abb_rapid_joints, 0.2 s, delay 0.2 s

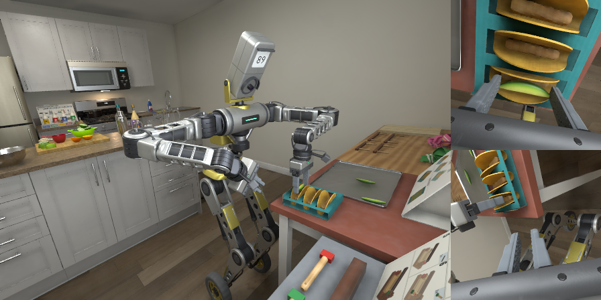R joints 88 86 -99 123 -52 55 -159, 334 -206 118, 2 74 -67, -2 -67 -74, 17. L joints 87 15 -95 101 -94 85 91, 380 -4 58, 0 0 -100, 9 -100 0, 75. Torso joints 378. Base. Camera 785 -723 468, -74 61 -29, 65 76 -6
T_ROB_R: MoveAbsJ [88.0,85.6,-99.3,122.5,-51.7,55.2,-159.0], vmax, fine, tool0;
T_ROB_R: g_MoveTo 17.1;
T_ROB_L: MoveAbsJ [87.4,15.0,-95.5,101.0,-93.6,84.5,91.2], vmax, fine, tool0;
T_ROB_L: g_MoveTo 74.6;
Set_torso [377.8];
Set_base [0.0,0.0,0.0];

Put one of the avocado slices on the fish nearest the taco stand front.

T_ROB_L: MoveAbsJ [85.4,14.9,-97.1,100.4,-95.9,82.7,91.2], vmax, fine, tool0;
T_ROB_L: g_MoveTo 74.2;
